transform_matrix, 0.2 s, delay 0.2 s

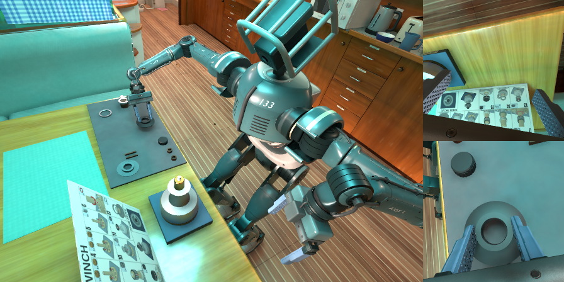R 354 -437 63, 6 56 -82, 100 -8 1, 46. L 317 358 253, 29 -18 -94, 50 86 -1, 110. Base. Camera 630 449 772, -45 -57 -68, -83 55 9
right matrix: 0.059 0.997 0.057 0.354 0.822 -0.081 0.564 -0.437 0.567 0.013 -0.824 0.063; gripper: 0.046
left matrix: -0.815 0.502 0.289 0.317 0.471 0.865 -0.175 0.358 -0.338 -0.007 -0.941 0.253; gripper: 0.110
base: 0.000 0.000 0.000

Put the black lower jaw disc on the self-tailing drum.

right matrix: 0.049 0.998 0.050 0.371 0.819 -0.069 0.570 -0.328 0.572 0.013 -0.820 0.114; gripper: 0.036
